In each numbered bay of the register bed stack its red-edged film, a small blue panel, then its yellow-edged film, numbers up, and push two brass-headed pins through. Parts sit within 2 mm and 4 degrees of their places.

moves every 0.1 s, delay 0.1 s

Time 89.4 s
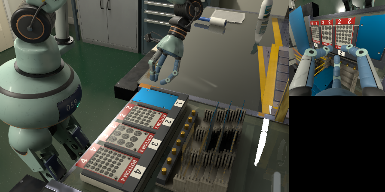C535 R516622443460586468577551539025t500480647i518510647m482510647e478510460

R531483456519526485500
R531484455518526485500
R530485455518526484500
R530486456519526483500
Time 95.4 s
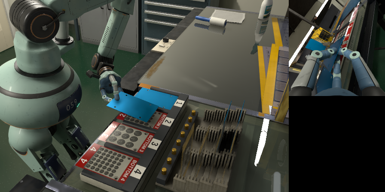C535 R477650452535509407489599505000t500493646i504504646m494504645e484564524

hold
R500500500500500500500
hold
R500501500
R502507499499500501500
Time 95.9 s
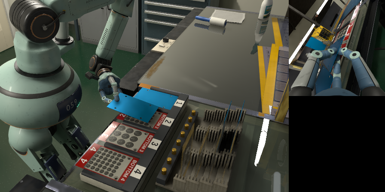C535 R477650452536509407489599505000t500493646i504504646m494504645e484565524

R503514497
R503515497500500498500
R504512498502500495500
R504510498503500494500
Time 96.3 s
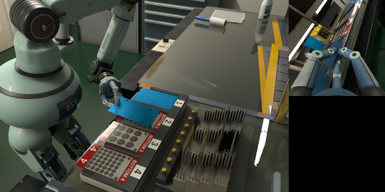C535 R478655451536508407490599504000t500493646i504504646m494504645e486571523

R503508498503500494500
hold
R501501500
hold
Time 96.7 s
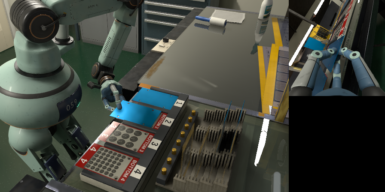C535 R479658450536508407497600507000t500493646i504504646m494504645e487573522

hold
R500501500503500501500t500520487i476485479m524485480
R500501500505500502500t500507496i491494494m509495494
R499500500504501502500t500499500i501500500m499500500
